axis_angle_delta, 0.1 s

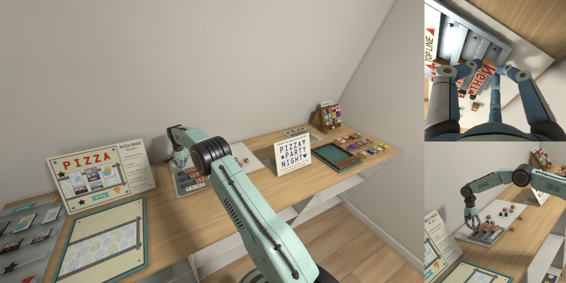R 666 127 77, 0 1 -100, 100 -3 0, 19, tips 0 -34 146, 7 5 147, -8 5 146. Base. Camera 49 177 736, 73 -30 -62, -38 -93 0

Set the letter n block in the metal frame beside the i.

position: 0.0 -0.1 -0.4; rotation: 0.96 -0.14 0.23 2.2; gripper: 0.5; thumb: 0.0 0.8 -0.2; index: -0.2 -0.4 -0.1; middle: 0.3 -0.6 -0.2
